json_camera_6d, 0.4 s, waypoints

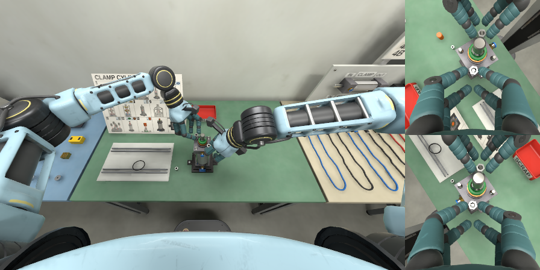R 39 52 493, -36 32 87, 56 -68 48, 16, tips 19 -15 130, 19 17 130, -19 10 128, -19 -10 128. L -39 -6 535, 37 73 58, -56 67 -49, 16, tips 18 17 130, 19 -15 130, -19 -9 128, -19 10 128. Base. Head 0 54. Camera 622, 0 -58 -81
{"right": {"position": [0.039, 0.052, 0.493], "rotation": [-0.746, -0.663, -0.066, 0.557, -0.675, 0.483], "gripper": 0.016, "thumb": [0.019, -0.015, 0.130], "index": [0.019, 0.017, 0.130], "middle": [-0.019, 0.010, 0.128], "ring": [-0.019, -0.010, 0.128]}, "left": {"position": [-0.039, -0.006, 0.535], "rotation": [0.744, 0.144, -0.653, -0.557, 0.672, -0.487], "gripper": 0.016, "thumb": [0.018, 0.017, 0.130], "index": [0.019, -0.015, 0.130], "middle": [-0.019, -0.009, 0.128], "ring": [-0.019, 0.010, 0.128]}, "base": [0.000, 0.000, 0.000], "head": [0.000, 0.948]}

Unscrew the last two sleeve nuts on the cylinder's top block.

{"right": {"position": [0.027, 0.057, 0.487], "rotation": [-0.192, -0.972, 0.138, 0.977, -0.175, 0.122], "gripper": 0.013, "thumb": [0.018, -0.013, 0.131], "index": [0.019, 0.015, 0.131], "middle": [-0.019, 0.013, 0.131], "ring": [-0.019, -0.013, 0.131]}, "left": {"position": [-0.027, -0.013, 0.539], "rotation": [0.191, 0.441, -0.877, -0.977, 0.168, -0.128], "gripper": 0.013, "thumb": [0.018, 0.015, 0.131], "index": [0.019, -0.014, 0.131], "middle": [-0.019, -0.011, 0.131], "ring": [-0.019, 0.013, 0.131]}, "base": [0.000, 0.000, 0.000], "head": [0.000, 0.947]}
